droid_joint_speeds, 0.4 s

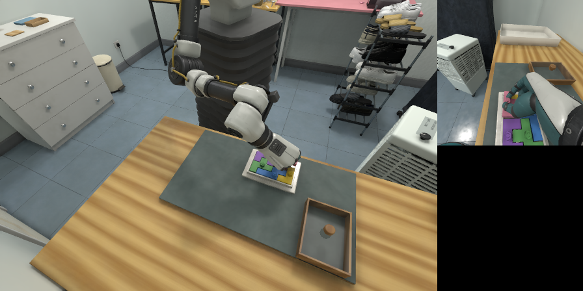R joints 9 28 94 56 -65 6, 489 -278 68, -5 52 -85, 100 5 -2, 3, tips 17 35 125, 16 59 125, 7 45 63, -10 43 56, -22 42 51. Torso joints 419. Base. Camera 632 -685 569, -49 43 -76, 69 73 -4

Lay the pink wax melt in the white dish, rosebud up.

[0.01, 0.00, -0.02, 0.02, 0.00, -0.03, 1.00, -0.002, -0.012, 0.005, -0.004, 0.014, 0.004, 0.000, -0.002, 0.005, 0.001, -0.001, 0.004, 0.001, -0.003, 0.004, 0.000, 0.000, 0.000, 0.000]
